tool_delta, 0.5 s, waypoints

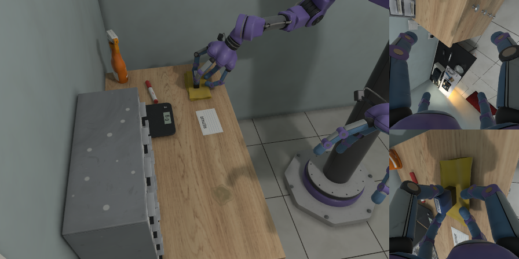R 26 823 1021, -57 82 -5, 64 41 -65, 56, tips 0 -45 178, 33 0 175, 0 30 175, -47 4 179. L 391 637 436, -47 82 -33, 7 40 91, 195, tips 0 110 179, 110 0 179, 0 -110 179, -110 0 179. Camera 866, -1 75 67, 100 1 0

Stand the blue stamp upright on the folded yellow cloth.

R500500500500500500505t500496500i504500500m500504500r496500500 L500500500
